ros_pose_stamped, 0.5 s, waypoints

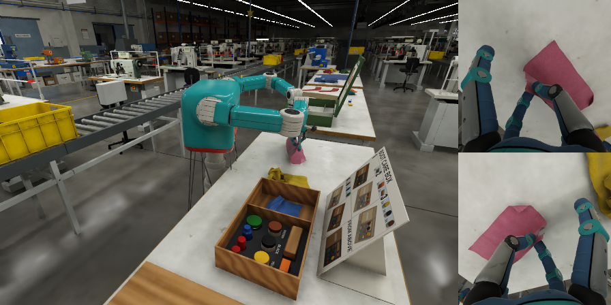R 449 -31 118, 3 1 -100, -100 0 -3, 0, tips 0 -6 124, 75 0 122, 0 7 124, -76 0 122. L 449 196 115, 3 1 -100, 100 1 3, 0, tips 0 5 124, 75 0 122, 0 -9 124, -75 0 122. Base. Camera 220 -1206 616, -10 90 -43, 99 11 -1
right_pose: {position: {x: 0.4487, y: -0.0314, z: 0.1181}, orientation: {x: -0.708, y: 0.706, z: -0.005, w: 0.013}}
right_gripper: {position: 0.0004}
right_thumb: {thumb_x: 0.0000, thumb_y: -0.0065, thumb_z: 0.1238}
right_index: {index_x: 0.0747, index_y: 0.0000, index_z: 0.1217}
right_middle: {middle_x: 0.0000, middle_y: 0.0073, middle_z: 0.1241}
right_ring: {ring_x: -0.0757, ring_y: 0.0000, ring_z: 0.1218}
left_pose: {position: {x: 0.4490, y: 0.1964, z: 0.1147}, orientation: {x: 0.705, y: 0.709, z: 0.015, w: 0.009}}
left_gripper: {position: 0.0004}
left_thumb: {thumb_x: 0.0000, thumb_y: 0.0045, thumb_z: 0.1239}
left_index: {index_x: 0.0753, index_y: 0.0000, index_z: 0.1217}
left_middle: {middle_x: 0.0000, middle_y: -0.0093, middle_z: 0.1241}
left_ring: {ring_x: -0.0754, ring_y: 0.0000, ring_z: 0.1215}
base: {forward: 0.0000, left: 0.0000, turn_left: 0.000}

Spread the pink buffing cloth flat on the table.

right_pose: {position: {x: 0.4285, y: -0.0316, z: 0.1224}, orientation: {x: -0.708, y: 0.705, z: -0.025, w: 0.031}}
right_gripper: {position: 0.0000}
right_thumb: {thumb_x: 0.0000, thumb_y: 0.0074, thumb_z: 0.1155}
right_index: {index_x: 0.0747, index_y: 0.0000, index_z: 0.1216}
right_middle: {middle_x: 0.0000, middle_y: -0.0118, middle_z: 0.1123}
right_ring: {ring_x: -0.0753, ring_y: 0.0000, ring_z: 0.1219}
left_pose: {position: {x: 0.4290, y: 0.1959, z: 0.1192}, orientation: {x: 0.704, y: 0.709, z: 0.031, w: 0.028}}
left_gripper: {position: 0.0000}
left_thumb: {thumb_x: 0.0000, thumb_y: -0.0093, thumb_z: 0.1153}
left_index: {index_x: 0.0754, index_y: 0.0000, index_z: 0.1217}
left_middle: {middle_x: 0.0000, middle_y: 0.0108, middle_z: 0.1122}
base: {forward: 0.0001, left: 0.0000, turn_left: 0.000}
